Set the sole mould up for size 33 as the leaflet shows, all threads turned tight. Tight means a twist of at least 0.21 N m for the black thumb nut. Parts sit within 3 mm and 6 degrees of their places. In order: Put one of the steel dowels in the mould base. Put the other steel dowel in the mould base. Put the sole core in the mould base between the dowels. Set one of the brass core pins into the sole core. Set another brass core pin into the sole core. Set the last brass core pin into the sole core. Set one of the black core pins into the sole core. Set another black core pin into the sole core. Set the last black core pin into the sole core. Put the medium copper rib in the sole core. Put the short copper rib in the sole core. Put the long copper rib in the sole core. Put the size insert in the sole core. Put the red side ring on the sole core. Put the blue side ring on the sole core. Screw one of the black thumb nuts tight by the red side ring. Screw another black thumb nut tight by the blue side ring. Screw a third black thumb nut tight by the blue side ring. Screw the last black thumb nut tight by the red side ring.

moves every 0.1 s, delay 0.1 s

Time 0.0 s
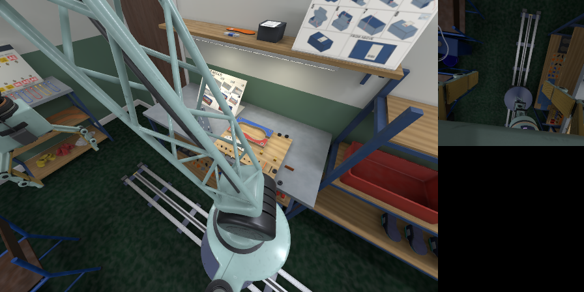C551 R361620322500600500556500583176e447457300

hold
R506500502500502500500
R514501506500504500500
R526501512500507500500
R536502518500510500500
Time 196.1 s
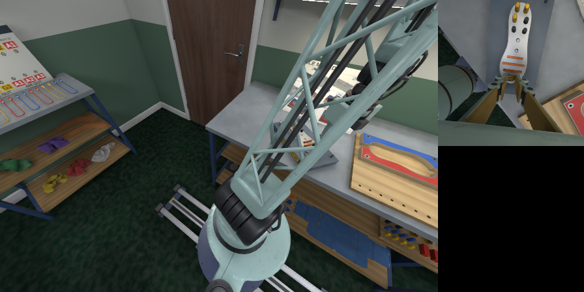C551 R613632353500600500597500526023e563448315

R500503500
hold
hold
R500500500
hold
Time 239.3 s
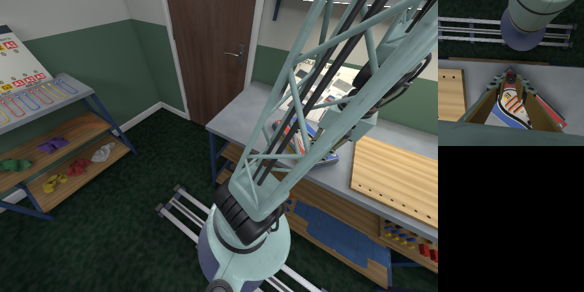C551 R601629340500600500421500561036e551444305

R500500500500481500500
R500500500500471500500
R500500500500463500500
R500500500500460500500
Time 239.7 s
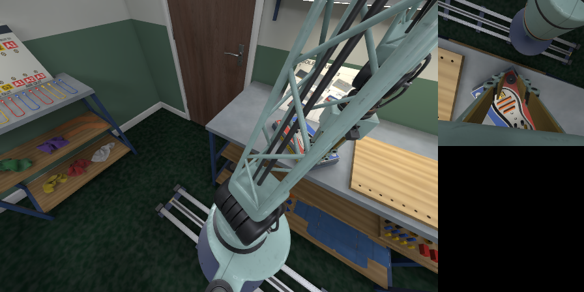C551 R601630340500600500403500523038e551444305

R500500500500459500500
R500500500500459500500
R500500500500460500500
R500500500500460500500
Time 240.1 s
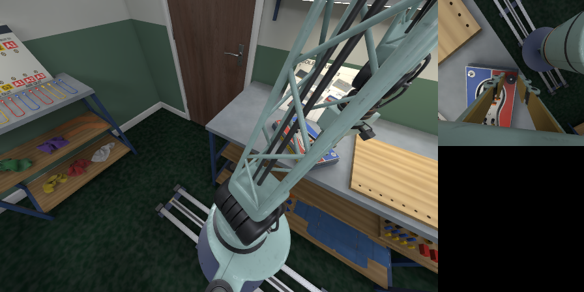C551 R601629340500600500408500462038e551444305

R500500500500460500500
R500500500500459500500
R500500500500459500500
R500500500500460500500
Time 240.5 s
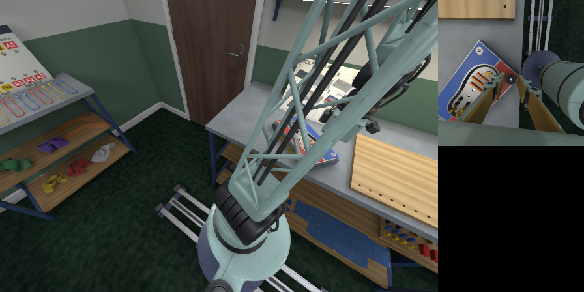C551 R601630340500600500447500415038e551444304

R500500500500460500500
R500500500499460500500
R500500500499460500500
R500500500500460500500
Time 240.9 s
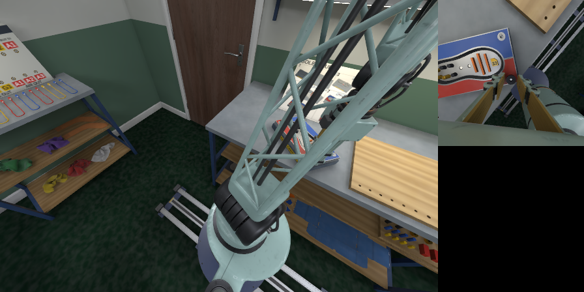C551 R601630340500600500506500400038e551444305

R500500500500459500500
R500500500500459500500
R500500500500460500500
R500500499500460500500
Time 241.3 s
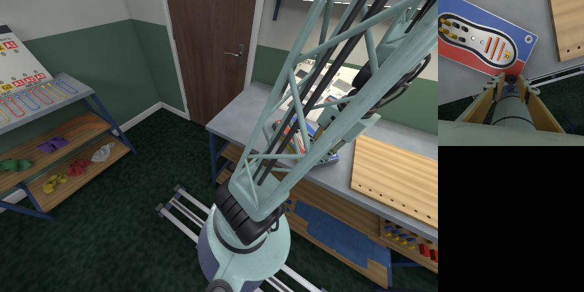C551 R601629340500600500563500423038e551444305

R500500500500460500500
R500500500500460500500
R500500500500460500500
R500500500500460500500
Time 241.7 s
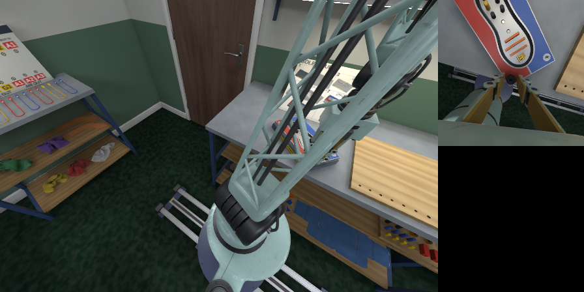C551 R601630340500600500597500474038e551444304

R500500500500460500500
R500500500500460500500
R500500500500459500500
R500500500500459500500
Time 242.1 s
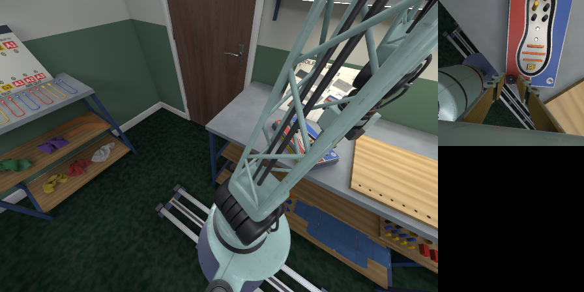C551 R601629340500600500594500535038e552444304

R500500500500460500500
R500500500500460500500
R500500500500460500500
R500500500500460500500
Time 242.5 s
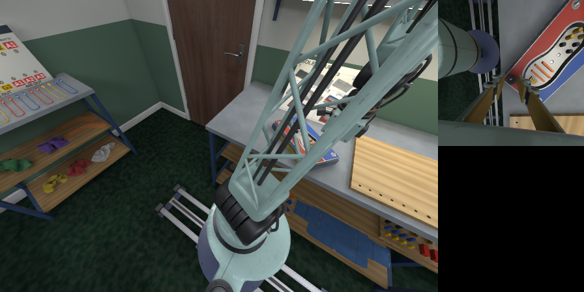C551 R601629340500600500556500583038e552444305

R500500500500460500500
R500500500500460500500
R500500500500460500500
R500500500500459500500
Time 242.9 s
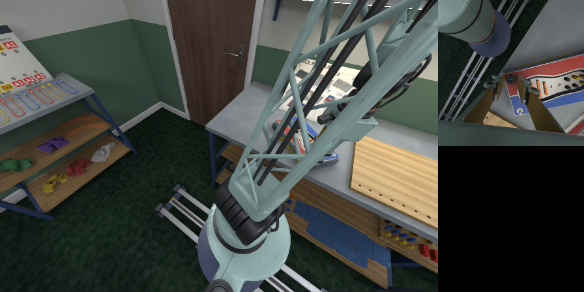C551 R601629340500600500489500599038e552444305

R500500500500466500500
R500500500500482500500
hold
hold
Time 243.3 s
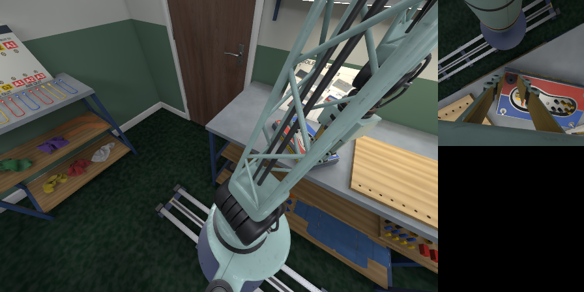C551 R601629340500600500465500594038e552444305

R500500500500506500462
R500500500500512500500
R500500500500519500500
R500500500500525500500
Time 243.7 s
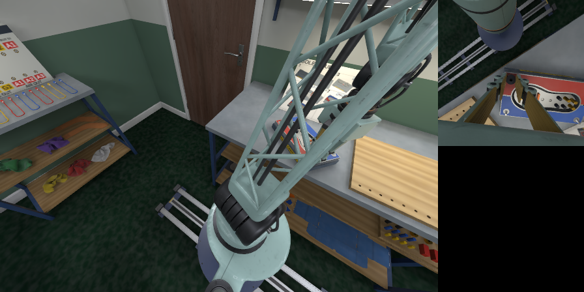C551 R601629340500600500482500598026e552444305

R500500500500532500500
R500500500500537500500
R500500500500539500500
R500500500500540500500
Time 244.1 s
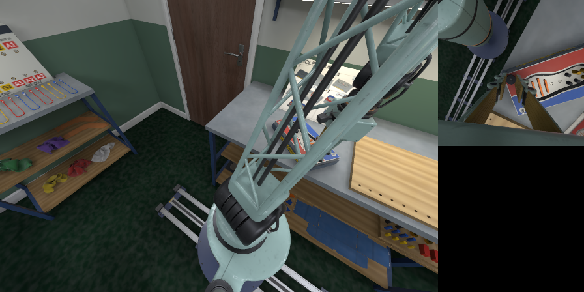C551 R601630340500600500535500594026e552444305

R500500500500540500500
R500500500500539500500
R500500500500539500500
R500500500500540500500
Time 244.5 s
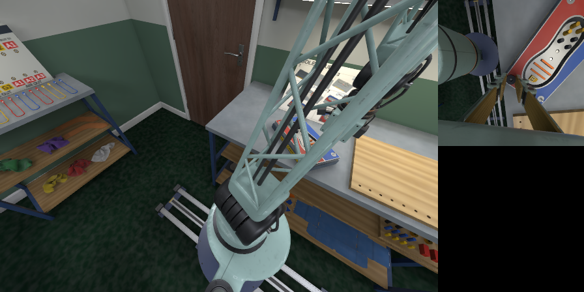C551 R601630340500600500582500557026e552444305

R500500500500540500500
R500500500500539500500
R500500500500539500500
R500500500500540500500
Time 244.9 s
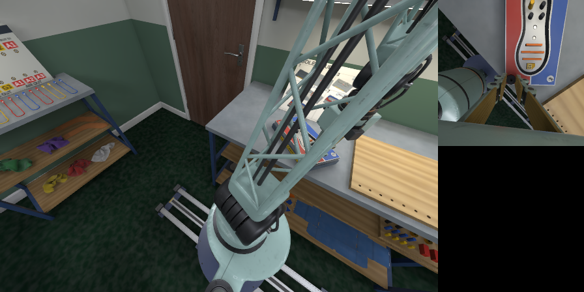C551 R601630340500600500600500499026e552444304

R500500500500540500500
R500500500500539500500
R500500500500539500500
R500500500500540500500
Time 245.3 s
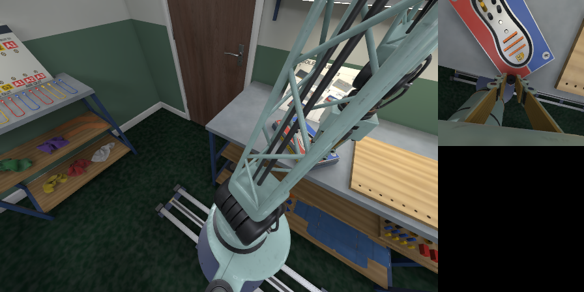C551 R601630340500600500582500442026e552444304

R500500500500540500500
R500500500500539500500
R500500500500539500500
R500500500500540500500
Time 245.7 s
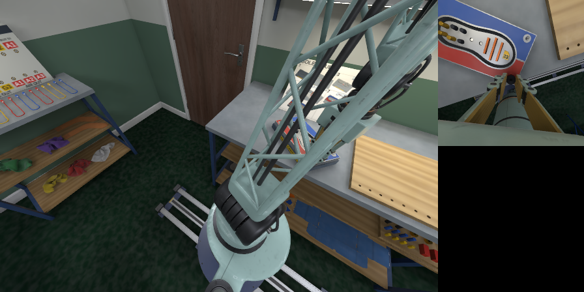C551 R601630340500600500534500406026e551444304

R500500500500540500500
R500500500500540500500
R500500500500540500500
R500500500500539500500
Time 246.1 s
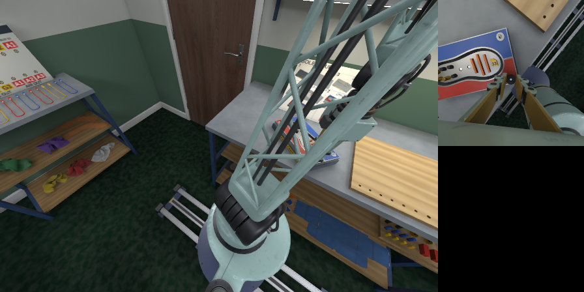C551 R601630340500600500474500404026e551444305

R500500500500539500500
R500500500500540500500
R500500500500540500500
R500500500500539500500
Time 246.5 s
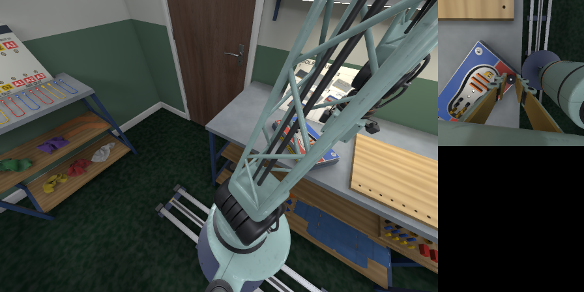C551 R601630340500600500423500436026e552444305

R500500500500539500500
R500500500500540500500
R500500500501540500500
R500500500500539500500
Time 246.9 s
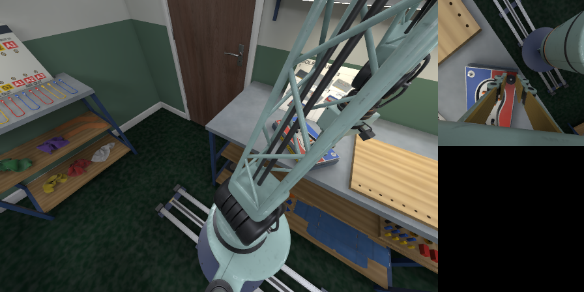C551 R601630340500600500400500491026e552444305

R500500500500540500500
R500500500500540500500
R500500500501540500500
R500500500500533500500
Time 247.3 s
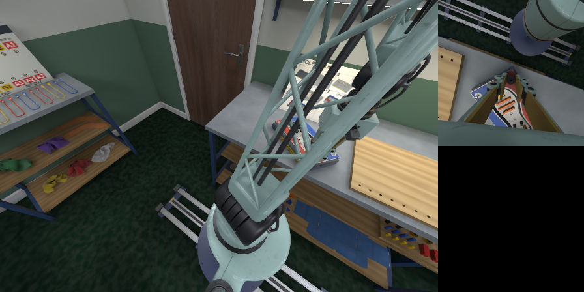C551 R600630340500600500414500550026e552444305

R500500500500517500500
R500500500500505500500
hold
hold
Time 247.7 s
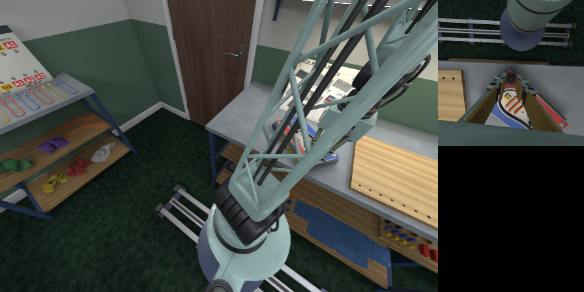C551 R601630340500600500423500563026e552444305

R500500500500498500512
R500500500500495500500
R500500500500488500500
R500500500500481500500
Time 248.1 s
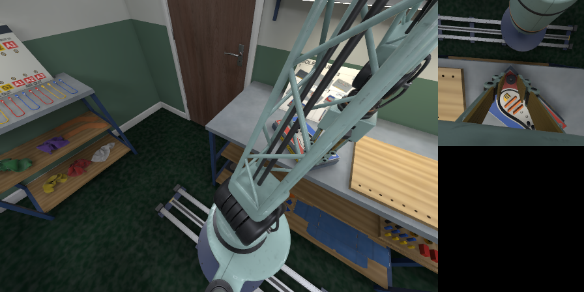C551 R601630340500600500417500556038e552444305

R500500500500471500500
R500500500500463500500
R500500500500460500500
R500500500500460500500
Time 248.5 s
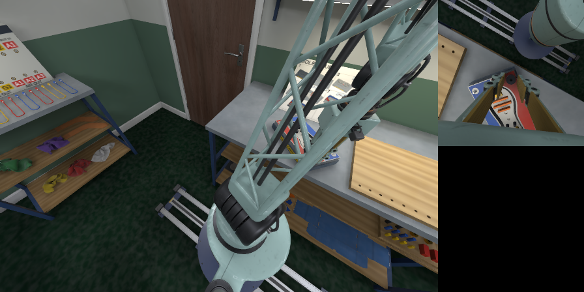C551 R601630340500600500400500507038e552444305

R500500500500460500500
R500500500500459500500
R500500500500459500500
R500500500500460500500
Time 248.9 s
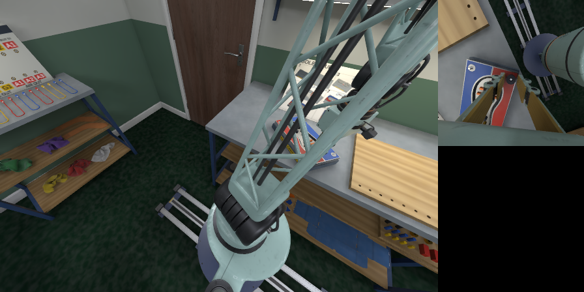C551 R601630340500600500415500448038e552444305

R500500500500460500500
R500500500500460500500
R500500500500460500500
R500500500500460500500
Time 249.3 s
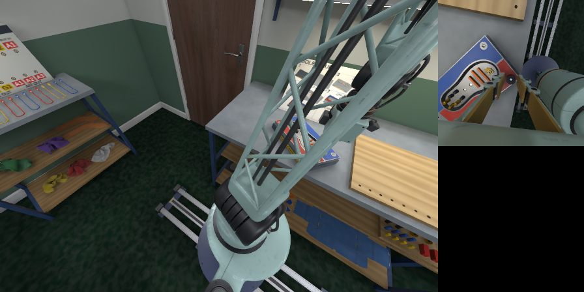C551 R601630340500600500461500408038e552444305

R500500500500459500500
R500500500500459500500
R500500500500460500500
R500500500499460500500
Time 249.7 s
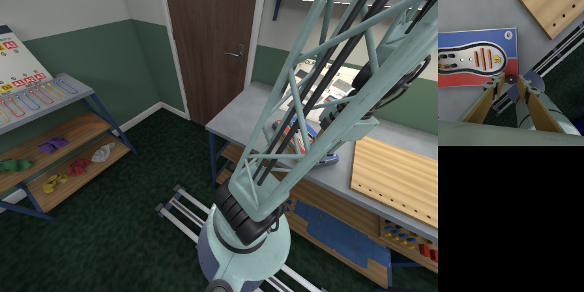C551 R601630340500600500522500402038e552444305

R500500500499459500500
R500500500500459500500
R500500500500460500500
R500500500500460500500
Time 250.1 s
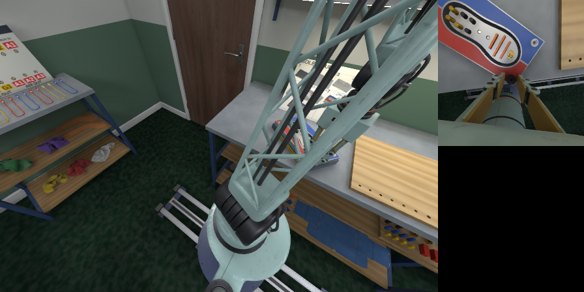C551 R601630340500600500575500434038e552444305

R500500500500460500500
R500500500500460500500
R500500500500460500500
R500500500500459500500
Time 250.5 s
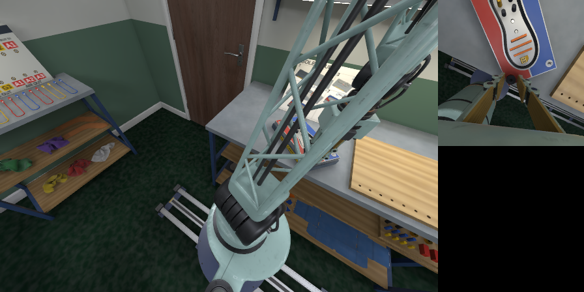C551 R601630340500600500599500490038e552444305

R500500500500459500500
R500500500500460500500
R500500500500460500500
R500500500500460500500
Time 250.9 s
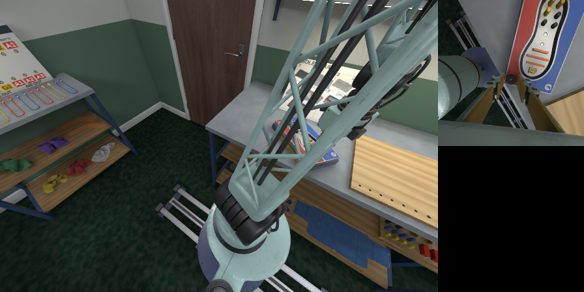C551 R601630340500600500587500550038e552444305

R500500500500460500500
R500500500500460500500
R500500500500459500500
R500500500500459500500
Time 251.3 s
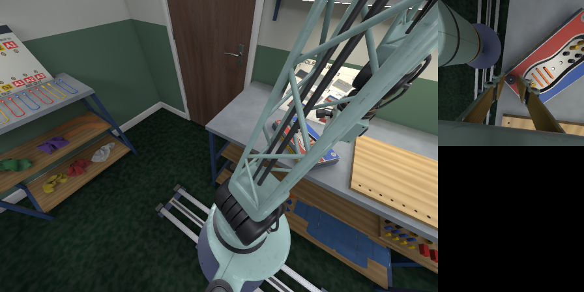C551 R601630340500600500541500591038e552444305

R500500500500460500500
R500500500500460500500
R500500500500459500500
R500500500500466500500
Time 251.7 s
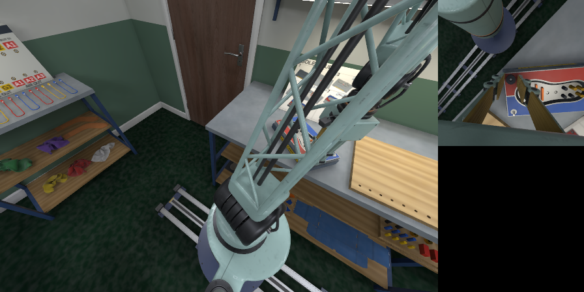C551 R601630340500600500480500598038e552444305

R500500500500482500500
hold
hold
R500500500500506500462
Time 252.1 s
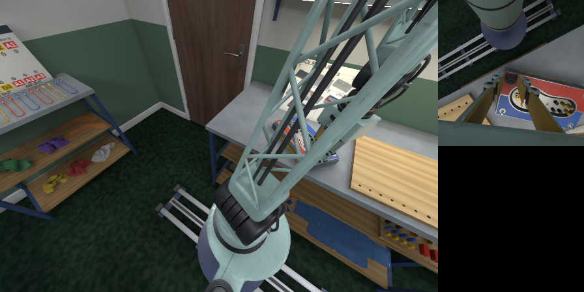C551 R601630340500600500464500593038e552444305

R500500500500513500500
R500500500500519500500
R500500500500525500500
R500500500500532500500
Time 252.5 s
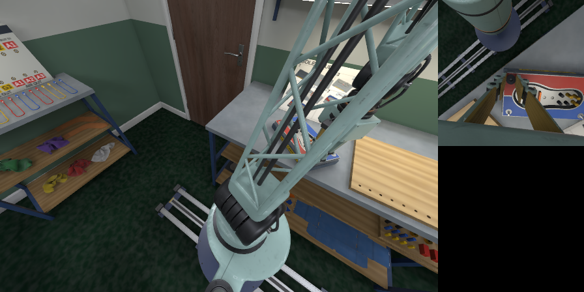C551 R601630340500600500498500600026e552444305

R500500500500537500500
R500500500500539500500
R500500500500540500500
R500500500500540500500
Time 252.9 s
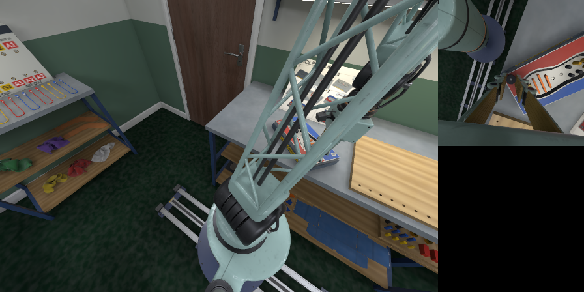C551 R601630340500600500548500588026e552444305

R500500500500539500500
R500500500500539500500
R500500500500540500500
R500500500500540500500
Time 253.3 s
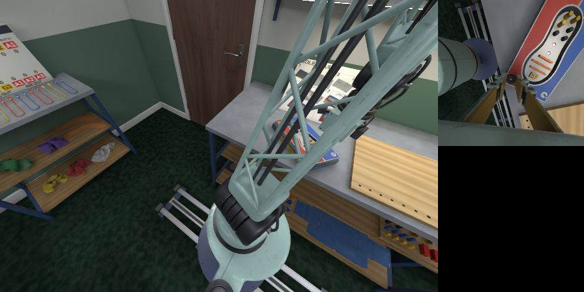C551 R601630340500600500590500544026e552444305

R500500500500540500500
R500500500500540500500
R500500500500540500500
R500500500500539500500
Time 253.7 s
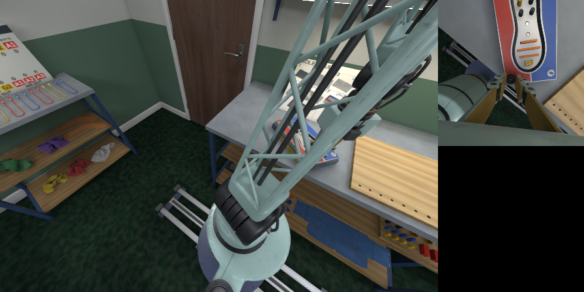C551 R601630340500600500599500484026e552444305

R500500500500539500500
R500500500500540500500
R500500500500540500500
R500500500500540500500
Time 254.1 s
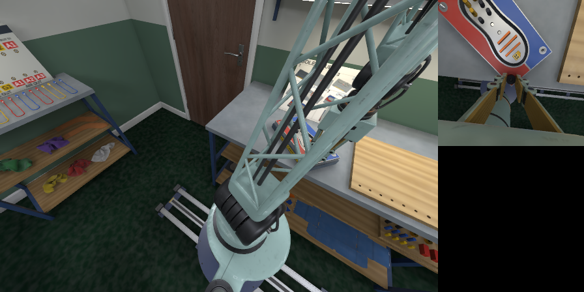C551 R601630340500600500572500431026e552444305

R500500500500540500500
R500500500500539500500
R500500500500540500500
R500500500500540500500
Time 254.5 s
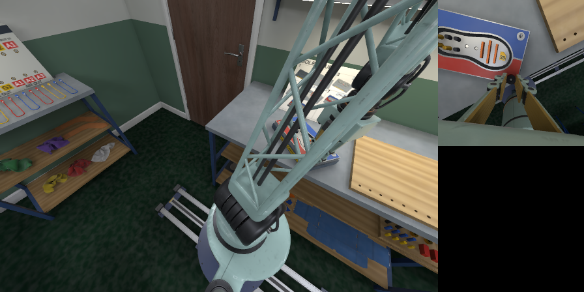C551 R601630340500600500519500402026e552444305

R500500500500539500500
R500500500500540500500
R500500500500540500500
R500500500500540500500
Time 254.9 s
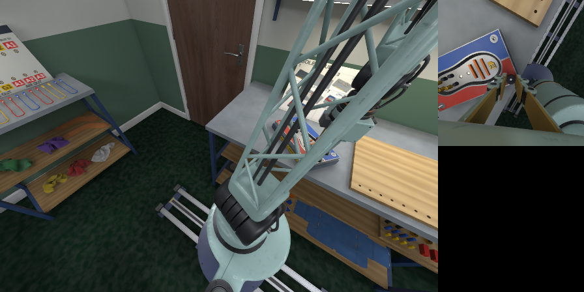C551 R601630340500600500459500409026e552444305

R500500500500540500500
R500500500500539500500
R500500500500539500500
R500500500500540500500
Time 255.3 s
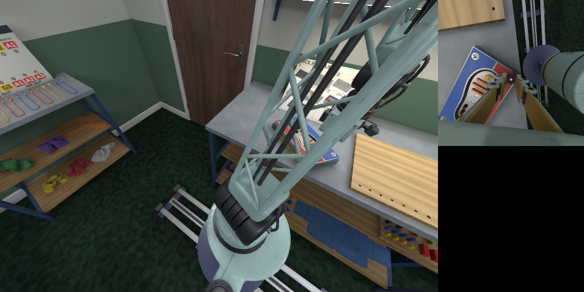C551 R601630340500600500414500448026e552444305

R500500500500540500500
R500500500500540500500
R500500500500540500500
R500500500500539500500
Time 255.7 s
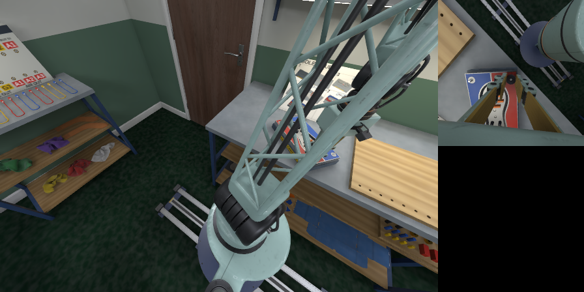C551 R601630340500600500400500507026e552444305

R500500500500539500500
R500500500500540500500
R500500500500534500500
R500500500500518500500
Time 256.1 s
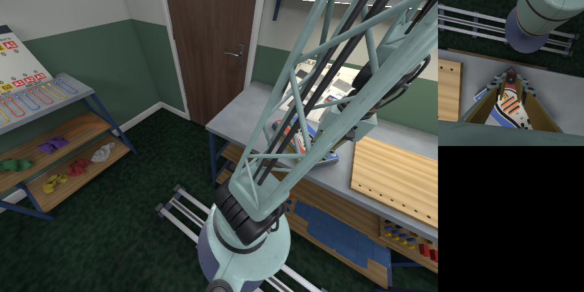C551 R601630340500600500420500560026e552444305

hold
hold
R500500500500498500512
R500500500500495500500
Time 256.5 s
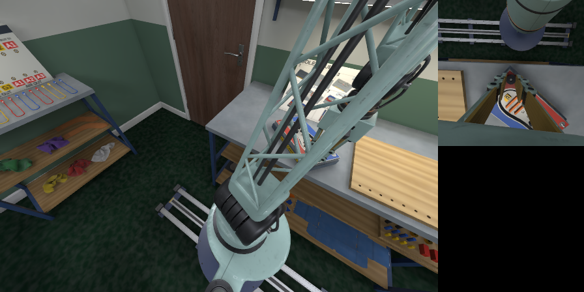C551 R601630340500600500422500563026e552444305

R500500500500489500500
R500500500500481500500
R500500500500471500500
R500500500500463500500
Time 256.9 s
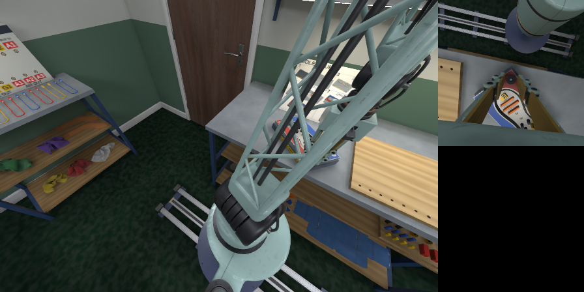C551 R601630340500600500408500538038e552444305

R500500500500460500500
R500500500500459500500
R500500500500459500500
R500500500500460500500
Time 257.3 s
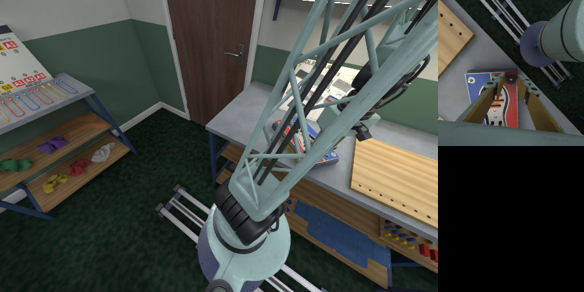C551 R601630340500600500403500477038e552444305

R500500500500460500500
R500500500500459500500
R500500500500459500500
R500500500500460500500
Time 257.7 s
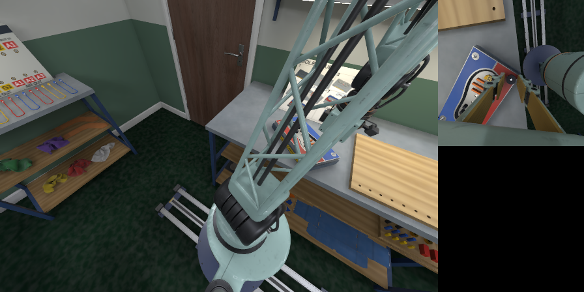C551 R601630340500600500435500424038e552444305

R500500500500460500500
R500500500500460500500
R500500500500460500500
R500500500500460500500
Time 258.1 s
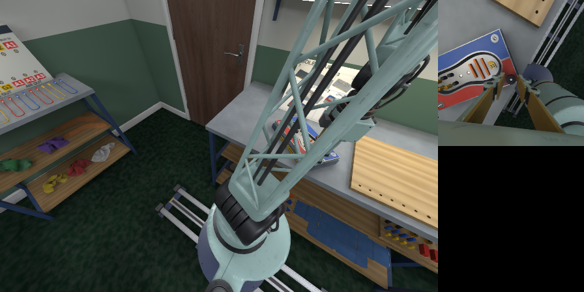C551 R601630340500600500491500400038e552444305

R500500500500460500500
R500500500500459500500
R500500500500459500500
R500500500500460500500
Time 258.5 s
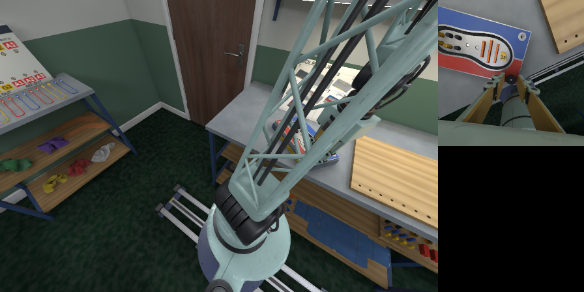C551 R601630340500600500551500414038e552444305

R500500500500460500500
R500500500499460500500
R500500500499460500500
R500500500500460500500
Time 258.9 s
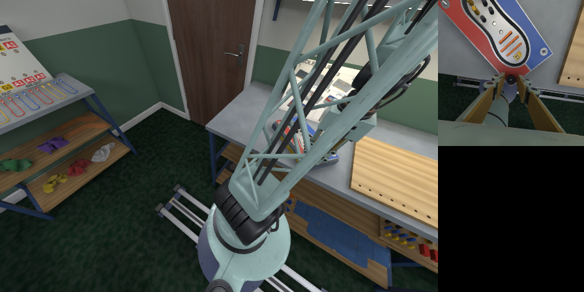C551 R601630340500600500591500459038e552444305

R500500500501459500500
R500500500500459500500
R500500500500460500500
R500500500500460500500
